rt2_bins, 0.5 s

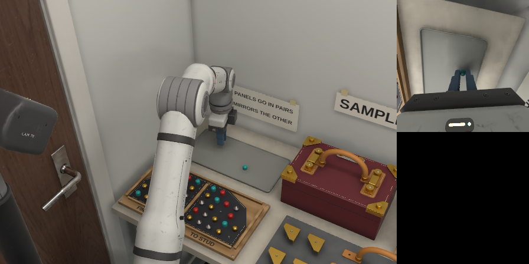R 657 165 830, 0 0 -100, 98 22 0, 13. Camera -344 -394 1849, 64 41 -65, 50 -86 -5

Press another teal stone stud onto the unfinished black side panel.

0 61 92 151 128 128 109 255
